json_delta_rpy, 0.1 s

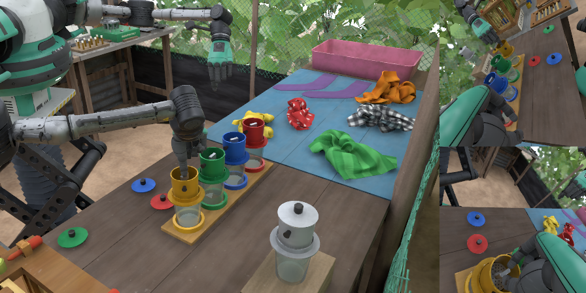R 470 -224 180, -1 -1 -100, -16 99 -1, 3, tips 15 33 124, 16 60 126, 7 43 74, -10 41 66, -21 40 59. L 507 196 220, 0 0 -100, 0 100 0, 5, tips 15 -32 124, 15 -61 125, 6 -44 74, -10 -40 66, -21 -39 60. Base. Camera 610 -924 649, -7 86 -51, 100 7 -1

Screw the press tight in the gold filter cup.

{"right": {"rotation": {"roll": 0.1, "pitch": -0.1, "yaw": 11.4}, "grip": 0.03, "little": {"little_x": -0.4, "little_y": -1.1, "little_z": 0.8}}}
